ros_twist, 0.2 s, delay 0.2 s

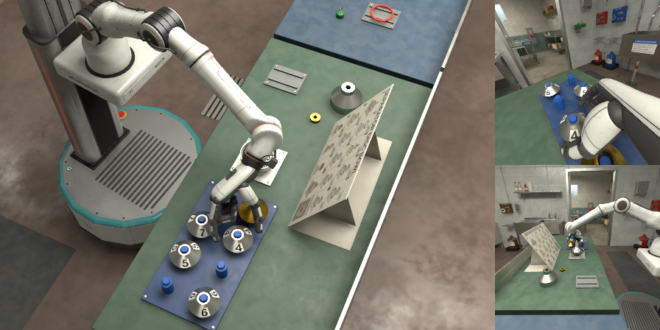R 796 -309 59, 48 -45 -75, -68 -74 1, 67, tips 21 6 177, 22 127 178, 9 62 105, -14 57 94, -30 55 84. Base. Camera 1323 -981 1671, -32 45 -83, 83 55 -2

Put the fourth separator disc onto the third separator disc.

twist: {linear: {x: -0.001, y: 0.001, z: -0.020}, angular: {x: 0.00, y: 0.00, z: 0.00}}
gripper: {position: 0.068}
thumb: {thumb_x: 0.000, thumb_y: 0.000, thumb_z: 0.000}
index: {index_x: 0.000, index_y: 0.000, index_z: 0.000}
middle: {middle_x: 0.000, middle_y: 0.000, middle_z: 0.000}
ring: {ring_x: 0.000, ring_y: 0.000, ring_z: 0.000}
little: {little_x: 0.000, little_y: 0.000, little_z: 0.000}
cmd_vel: {linear: {x: 0.000, y: 0.000}, angular: {z: 0.00}}
